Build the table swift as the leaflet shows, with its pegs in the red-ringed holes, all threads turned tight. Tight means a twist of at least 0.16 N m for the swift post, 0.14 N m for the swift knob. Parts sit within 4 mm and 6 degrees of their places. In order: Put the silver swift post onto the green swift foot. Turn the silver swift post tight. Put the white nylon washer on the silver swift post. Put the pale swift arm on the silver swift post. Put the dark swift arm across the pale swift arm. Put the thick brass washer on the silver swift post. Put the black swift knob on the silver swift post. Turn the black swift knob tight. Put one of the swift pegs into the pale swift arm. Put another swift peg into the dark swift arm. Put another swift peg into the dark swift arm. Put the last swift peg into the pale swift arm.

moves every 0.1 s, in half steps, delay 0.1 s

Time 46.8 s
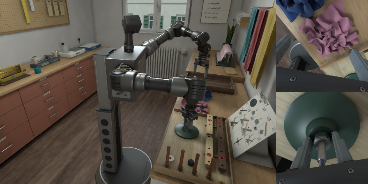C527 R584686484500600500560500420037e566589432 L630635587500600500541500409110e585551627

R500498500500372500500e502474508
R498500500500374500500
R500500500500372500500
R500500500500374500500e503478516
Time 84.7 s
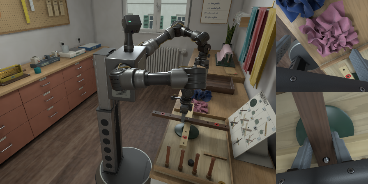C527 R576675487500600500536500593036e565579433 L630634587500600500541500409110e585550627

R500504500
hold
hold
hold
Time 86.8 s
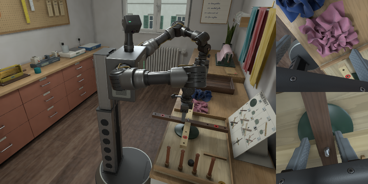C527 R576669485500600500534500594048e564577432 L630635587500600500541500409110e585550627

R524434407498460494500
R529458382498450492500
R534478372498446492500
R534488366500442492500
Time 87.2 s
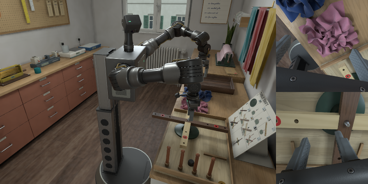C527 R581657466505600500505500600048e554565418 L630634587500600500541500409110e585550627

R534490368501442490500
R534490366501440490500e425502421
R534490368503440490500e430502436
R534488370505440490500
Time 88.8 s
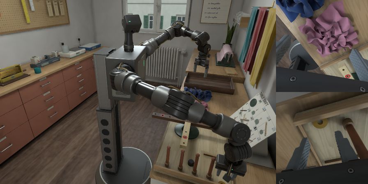C527 R601684386509597523408500539048e539590395 L630634587500600500541500409110e585550627

R500540504
R500516504
hold
hold
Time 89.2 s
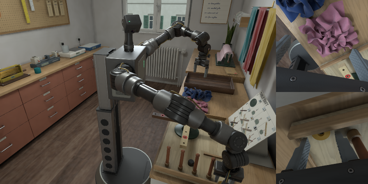C527 R601692386509597523408500538048e541597396 L630634587500600500541500409110e585550627

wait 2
R500500500
R500502500
R500506500
R500512500
R500516500
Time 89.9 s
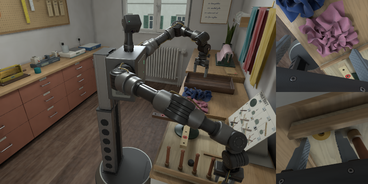C527 R601692386509597523408500538048e542597397 L630634587500600500541500409110e585550627

R500516500
R498510500
R500504500
R500502500
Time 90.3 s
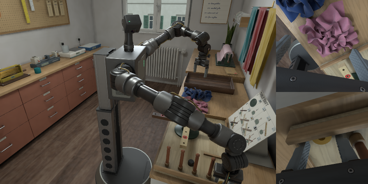C527 R601695386509597523408500538048e542599397 L630634587500600500541500409110e585550627

hold
hold
R500498500500500500460
R500498500500500500460
R500498500500500500460
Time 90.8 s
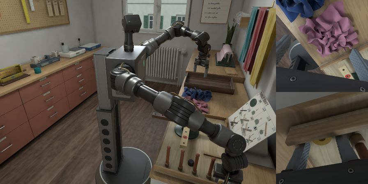C527 R601695386509597523408500538048e542599397 L630634587500600500541500409110e585550627

R500500500500500500460
R500500500500500500490
R498500500500500500490
R498500500500500500490
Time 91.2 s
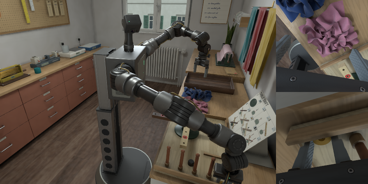C527 R601695386509597523408500538033e542599397 L630634587500600500541500409110e585550627

hold
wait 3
R500486500
R500470502
R500438506
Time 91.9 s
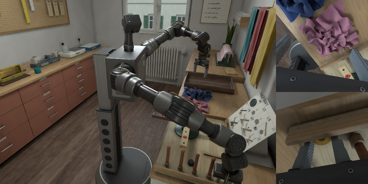C527 R601695386509597523408500538033e542599397 L630634587500600500541500409110e585550627

R497410512
R495386522
R492378536
R491382548
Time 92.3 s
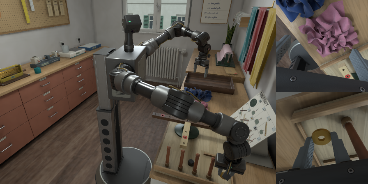C527 R601679388510597522408500538033e538587394 L630634587500600500541500409110e585550627

R488396559
R483426581
R480456603
R477482619502500500500
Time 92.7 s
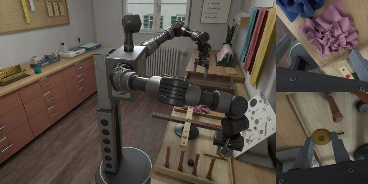C527 R599658400510597522408500538033e531573391 L630634587500600500541500409110e585550627

R474494627
R474500633
R474502633
R474502635
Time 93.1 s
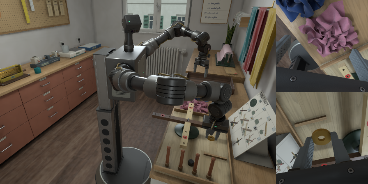C527 R594655425510597522408500538033e530572390 L630634587500600500541500409110e585550627

R474500633
R472500633e547490543
R472502631
R474504629
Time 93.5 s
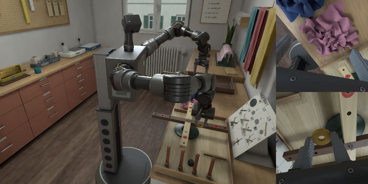C527 R588656452510597522408500538033e538572396 L630634587500600500541500409110e585550627

R476508623
R480522599
R486532569
R492534536
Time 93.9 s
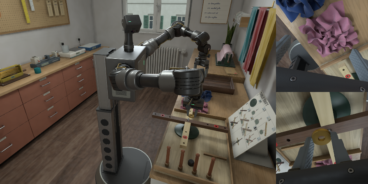C527 R583658476509597522408500538033e550572409 L630634587500600500541500409110e585550627

R497526512
R498516500
hold
hold
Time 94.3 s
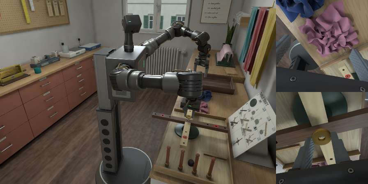C527 R582664481509597523408500538033e553576412 L630634587500600500541500409110e585550627

hold
R502502506
R505506512
R507512518
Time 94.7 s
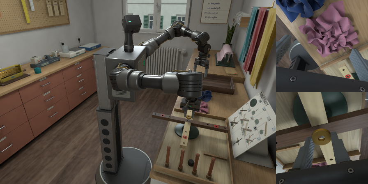C527 R582664481509597523408500538033e553576412 L630634587500600500541500409110e585550627

R509518519
R505522514
R504524506
R500526502
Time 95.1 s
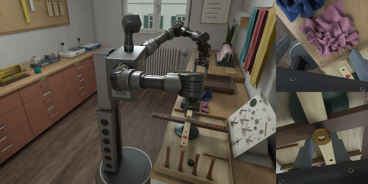C527 R584667484509597523408500538033e556579415 L630635587500600500541500409110e585550627

R500524500
R498518500
R500510500e502504502
R500504500e500496500
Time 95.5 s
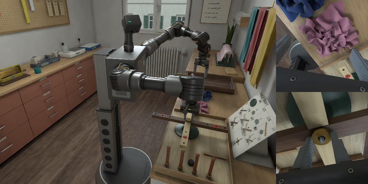C527 R584672485509597523408500538033e557583415 L630634587500600500541500409110e585550627

hold
hold
hold
hold
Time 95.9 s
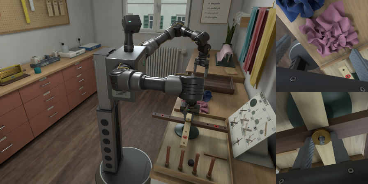C527 R584673485509597523408500538033e557582416 L630634587500600500541500409110e585550627

R500500500500500500516
hold
hold
hold
hold
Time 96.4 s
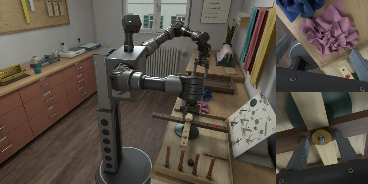C527 R584673485509597523408500538049e557582416 L630634587500600500541500409110e585550627

hold
R498494498
R498482496
R495472480498498500497
R491466453494494502500
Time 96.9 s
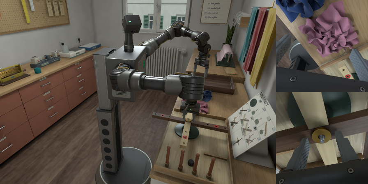C527 R584671484509597523408500538049e557581415 L630634587500600500541500409110e585550627

R485472421492488504500
R480486393490484505500
R478498374488482505500
R476502368486482505500e442484440
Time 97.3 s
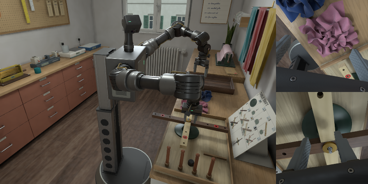C527 R581666467505598518405500530046e549576407 L630634587500600500541500409110e585550627

R476502368486482503500e441480448
R478502372486482503500e443486452
R478506374486482503500
R477512378486484503500
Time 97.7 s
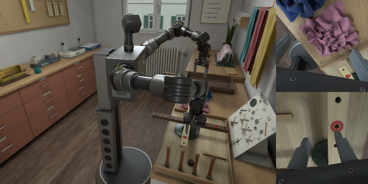C527 R576667440502600509402500517046e537574395 L630634587500600500541500409110e585550627

R480532393488486501500
R485560415490488501500
R491580445492492502500
R496584472
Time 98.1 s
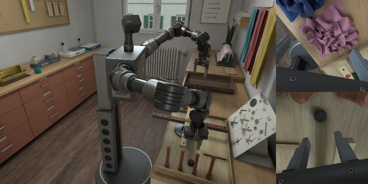C527 R572675420500600502400500508046e528577388 L630634587500600500541500409110e585550627

R499570488
R500544496
R500522500
hold
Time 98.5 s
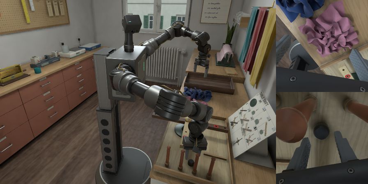C527 R572688418500600500400499507046e530586388 L630634587500600500541500409110e585550627

hold
R500500500
hold
R498502500
R498508500
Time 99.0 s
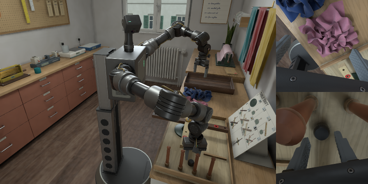C527 R572688418500600500400500507046e530586388 L630634587500600500541500409110e585550627

R500518500
R500526500
R500530500
R500524500
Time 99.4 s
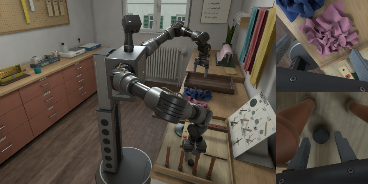C527 R572692418500600500400500507046e531588388 L630634587500600500541500409110e585550627

R500516500
hold
hold
hold
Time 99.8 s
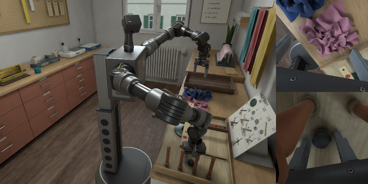C527 R572695418500600500400500507046e532591388 L630634587500600500541500409110e585550627

R498500500500498500460
R498500500500498500460
R500500500500500500460
R500500500500500500460
hold
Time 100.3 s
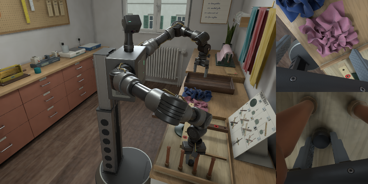C527 R572695418500600500400500507031e531591388 L630634587500600500541500409110e585550627

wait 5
R500486500
R500468502
R502438506500498500500
R503412512500494500500
